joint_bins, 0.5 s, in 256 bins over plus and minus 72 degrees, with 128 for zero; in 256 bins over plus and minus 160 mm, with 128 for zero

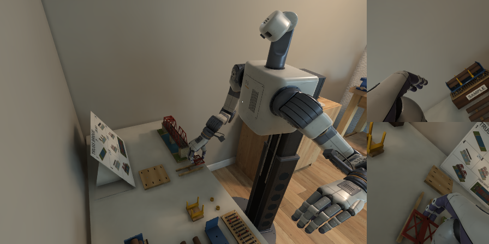R joints -3 24 -47 130 -8 -81 39, 345 -60 59, 0 0 -100, 97 25 0, 50, tips 15 9 125, 24 76 126, 6 74 125, -10 41 57, -21 40 52. L joints -49 5 89 142 94 -56 -25, 208 499 328, 56 14 -82, -79 -21 -58, 96, tips 15 12 123, 21 -106 124, 4 -106 125, -13 -107 122, -28 -104 102. Torso joints 781. Base. Camera 568 729 778, -16 -85 -51, -98 18 1

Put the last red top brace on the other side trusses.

142 138 152 148 160 105 119 94 128 128 128 128 128 128 128 128 128 127 129 127 128 129 127 128 128 128 128 128 128 128 255 128 128 128 128 128 128 128 128 128 128 128 128 128 128 128 128 128 128 128
